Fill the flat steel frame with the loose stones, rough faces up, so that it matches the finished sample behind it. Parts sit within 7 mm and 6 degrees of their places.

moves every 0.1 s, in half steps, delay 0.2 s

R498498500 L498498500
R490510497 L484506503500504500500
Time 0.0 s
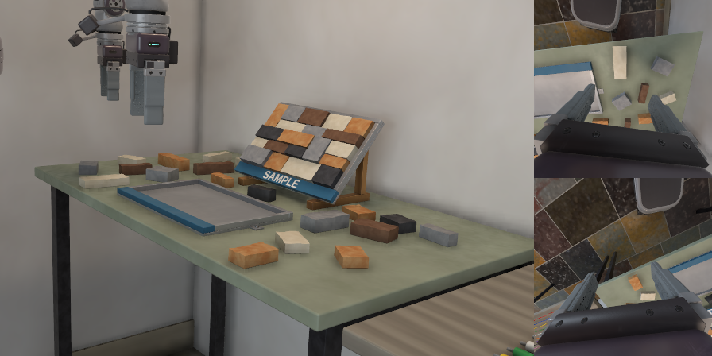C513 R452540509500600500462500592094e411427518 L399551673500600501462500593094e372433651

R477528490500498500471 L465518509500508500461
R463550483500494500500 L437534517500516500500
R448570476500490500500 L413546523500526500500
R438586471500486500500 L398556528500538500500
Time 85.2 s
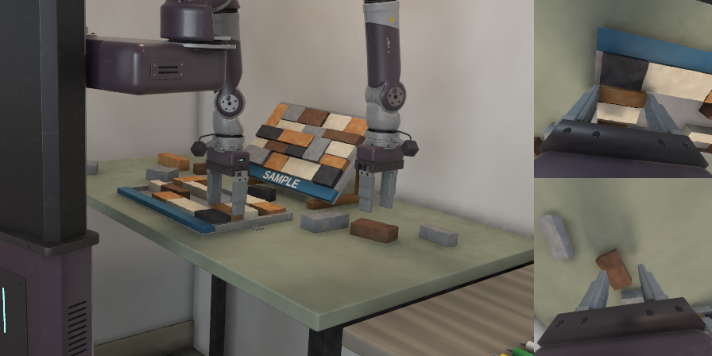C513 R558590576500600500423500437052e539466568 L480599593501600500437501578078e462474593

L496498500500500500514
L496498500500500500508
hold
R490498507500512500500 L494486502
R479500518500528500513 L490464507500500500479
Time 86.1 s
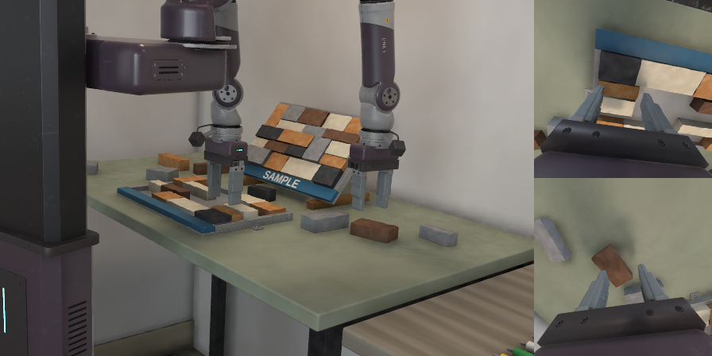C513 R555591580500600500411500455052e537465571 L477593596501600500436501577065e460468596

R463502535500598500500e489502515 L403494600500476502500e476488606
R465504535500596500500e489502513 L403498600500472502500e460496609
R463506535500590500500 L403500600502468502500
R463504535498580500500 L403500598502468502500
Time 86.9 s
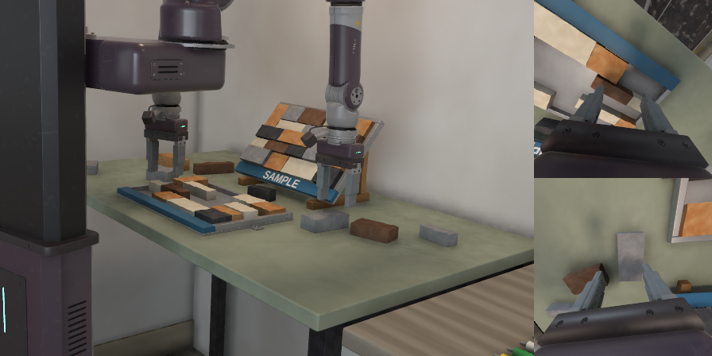C513 R539593595500600500432500573065e528467586 L438590638501600499411501546065e439463640

L407500595502466502500
R498500498500500500500 L407500597502466502500
L407500597502466500500
R500498498 L405500596500468500500
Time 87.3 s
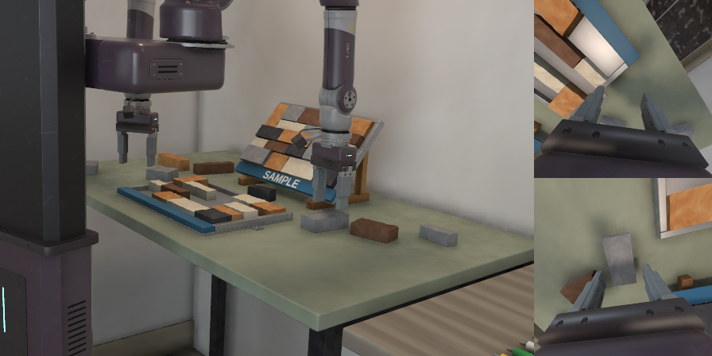C513 R537595597500600500441500581065e527469588 L417590661500600499402500521065e415463656

L403502596500470502500
L403504598502474502500
L411508591502478502500
L420512580502482502500
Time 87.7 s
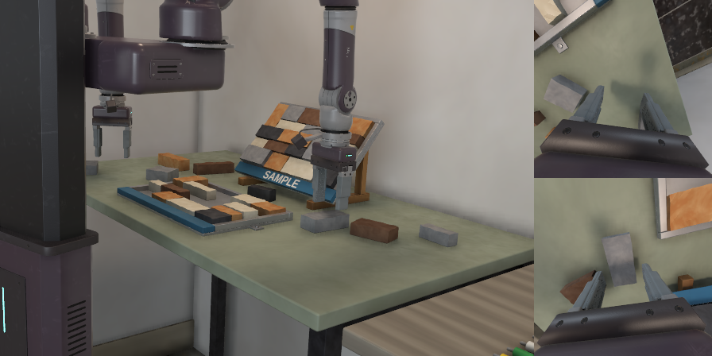C513 R537595597500600500441500581065e527469588 L397590683500600499400500497065e395466665

L438516561502488502500
L461516539502492502500
Re502502500 L479514520e491536491
L492508507
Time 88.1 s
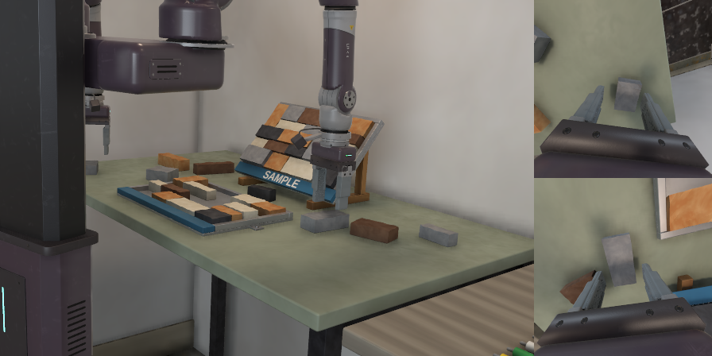C513 R537595597500600500441500581065e527469588 L380593700501600499401500484065e383474668

L498500500
hold
hold
L500500498
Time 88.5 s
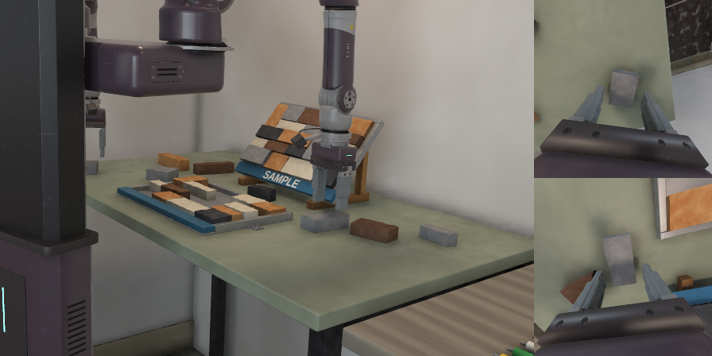C513 R537595597500600500441500581065e527469588 L378596703500600500402500482065e381479667

hold
R502500496 L502498496
hold
hold
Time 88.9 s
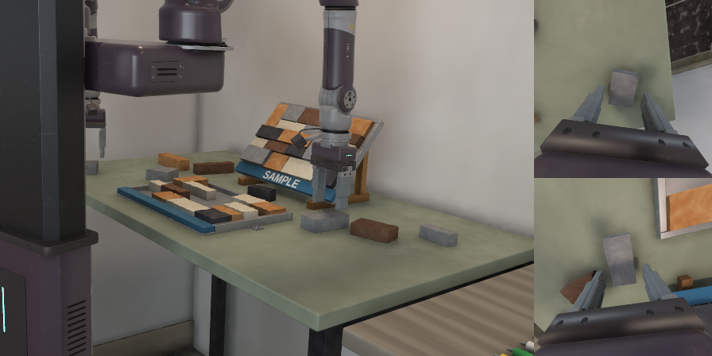C513 R537595597500600500441500581065e527469588 L377596703500600500402500482065e381479667

hold
R502508498
R502516496
R502520496 L502498498
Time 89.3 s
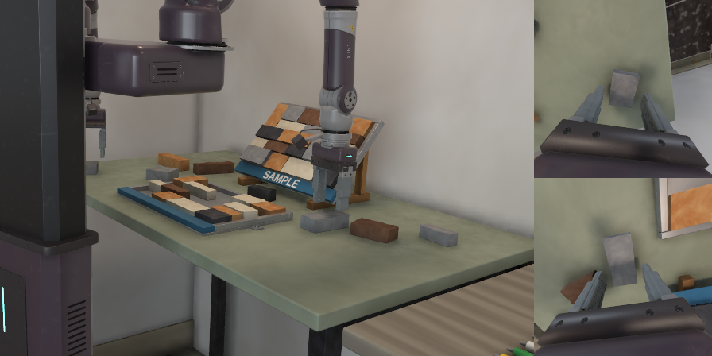C513 R537595597500600500441500581065e527469588 L378596703500600500402500482065e381479667

R500520496
R500514498
R500508498
hold
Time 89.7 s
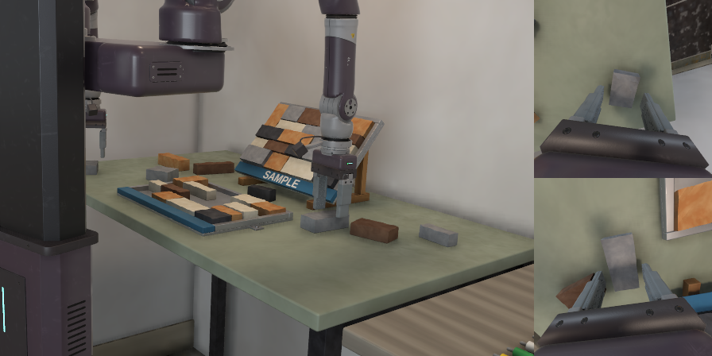C513 R537600597500600500441500581065e528473588 L378596703500600500402500482065e382479667

R500500498
R500498498500500500470
hold
hold
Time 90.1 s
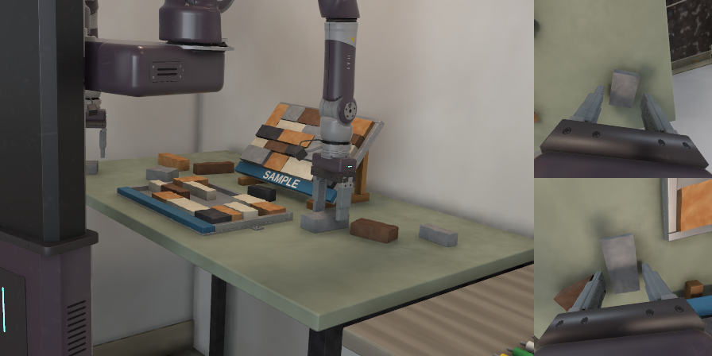C513 R537601597500600500441500581065e528474588 L378596703500600500402500482065e382479667

hold
hold
hold
R496476500
R486450503500496500500
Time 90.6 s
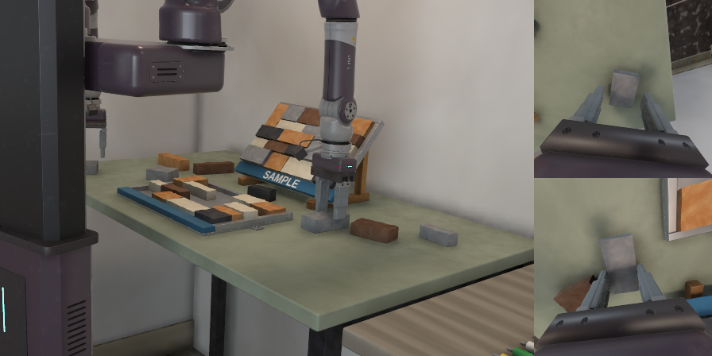C513 R537601597500600500441500581048e528474588 L378596703500600500402500482065e382479667

R457434515500488500500
R424432528500478502500
R399446540500466502500
R383464547500456500500
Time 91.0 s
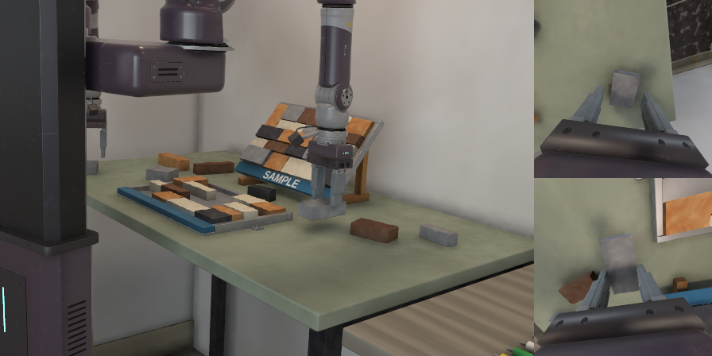C513 R533592599500600500438500578048e524465590 L378596703500600500402500482065e381479667

R377482550500448500500
R375492550498442502500 L500498498
R375496550498438502500
R375496550500434500500
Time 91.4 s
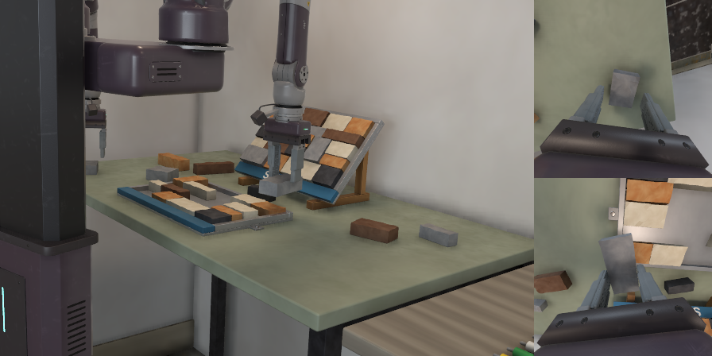C513 R508584609500600501416500554048e504457601 L378596703500600500402500482065e382479667

R375498550502432500500
R375498550502432500500
R375498550500434502500
R373498550500436502500
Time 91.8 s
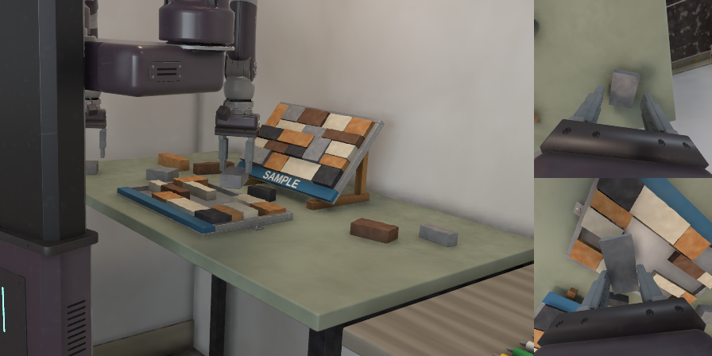C513 R480584622500600500400500508048e479457610 L378596703500600500402500482065e382479667

R372500552502440502500
R376504552500446502500
R387512547500458502500
R405516541502468502500
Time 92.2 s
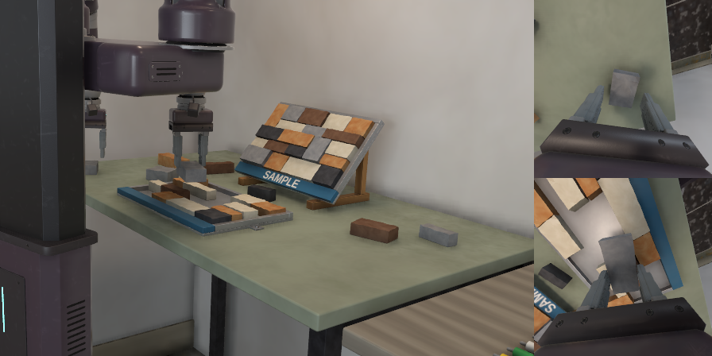C513 R452584633501600500408500460048e456459612 L378596703500600500402500482065e382479667

R434518527502480502500
R459518515502490502500
R481512508502494502500
R494504500
